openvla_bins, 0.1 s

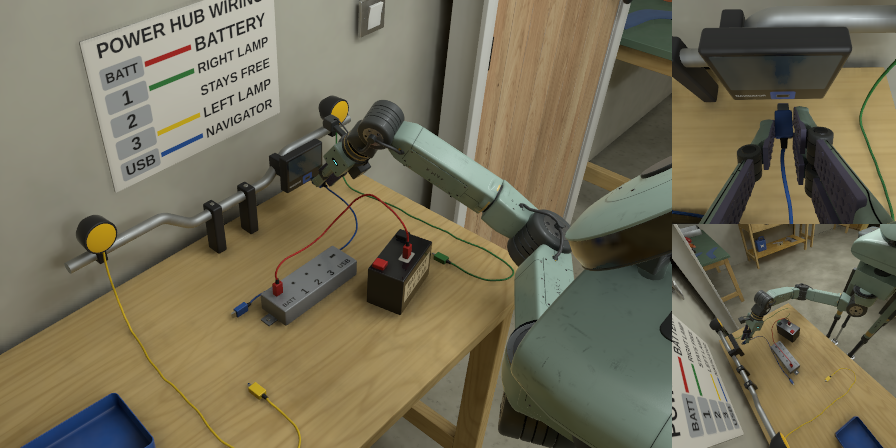R -25 -100 1483, -44 34 83, 71 -44 55, 17. Camera 1823, 0 -78 -62

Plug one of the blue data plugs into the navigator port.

128 128 129 128 128 128 0
